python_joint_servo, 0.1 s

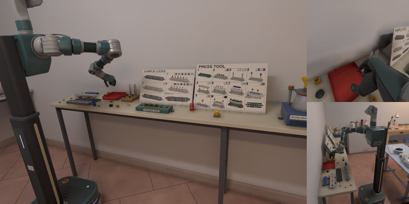R joints 82 43 -113 109 -153 77 -27, 577 -147 122, 39 25 -88, 55 -84 1, 24, tips 15 20 124, 15 74 125, 6 44 74, -10 41 66, -21 39 59. Torso joints 772. Base. Camera -747 -1053 457, 88 35 -31, 35 -93 -8
arm.servo_j([1.429, 0.745, -1.977, 1.904, -2.669, 1.346, -0.467])
arm.gripper.move(0.024)
arm.move_thumb(0.015, 0.020, 0.124)
arm.move_index(0.015, 0.074, 0.125)
arm.move_middle(0.006, 0.044, 0.074)
arm.move_ring(-0.010, 0.041, 0.066)
arm.move_little(-0.021, 0.039, 0.059)
torso.move(0.772)
base.move(0.000, 0.000, 0.000)

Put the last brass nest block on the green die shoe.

arm.servo_j([1.430, 0.751, -1.978, 1.906, -2.670, 1.342, -0.468])
arm.move_middle(0.006, 0.043, 0.074)
base.move(0.009, 0.041, -0.050)
